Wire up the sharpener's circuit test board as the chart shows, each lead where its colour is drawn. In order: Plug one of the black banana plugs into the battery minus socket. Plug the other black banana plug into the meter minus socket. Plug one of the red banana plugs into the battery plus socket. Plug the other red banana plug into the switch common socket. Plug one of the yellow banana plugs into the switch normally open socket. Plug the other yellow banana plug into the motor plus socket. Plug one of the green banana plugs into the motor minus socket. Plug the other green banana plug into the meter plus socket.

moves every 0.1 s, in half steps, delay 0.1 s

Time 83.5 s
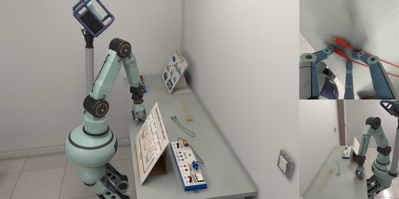C528 R469761661500600500570500429039t500450647i514508647m486508646e451617635

Rt500501500i498498500m503499500
Rt500501500i498498500m503499500
Rt500500499i498498500m503499500
Ri497499500m503498500
Ri497499500
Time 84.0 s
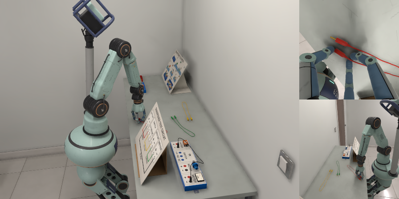C528 R469761661500600500570500429033t500450646i510506647m490506646e451617635

Rt500500501i497499500m502498500
Rm502499500
Rt500501502i499499500
hold
Rt500502501
Rt500502500
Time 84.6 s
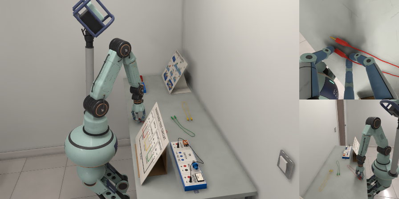C528 R469761661500600500570500429030t500449647i508505647m492504647e451617635

R500494500499500502500t500502499
R499486502503500505500t500500498
R497480503508500508500
R495478503513500512500t500499500
R495478505517500515500
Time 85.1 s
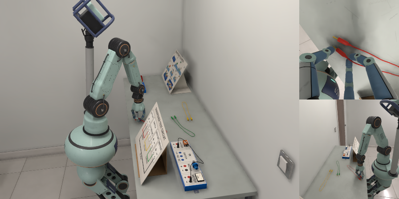C528 R468758662495600505570507429029t500450646i508504647m493504647e449615631

R494478509518500519500t500500501
R493482511521500522500
R493482511525500523500
R494484509525500523500
R494486509525500523500
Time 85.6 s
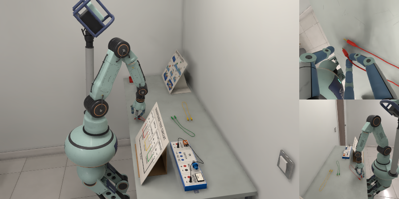C528 R466752664477595523566533432029t500450647i508504647m493504647e452614626

R492488508523500523500
R494490509522500520500
R494492507520500518500
R495494505517500515500
R497496505511500511500
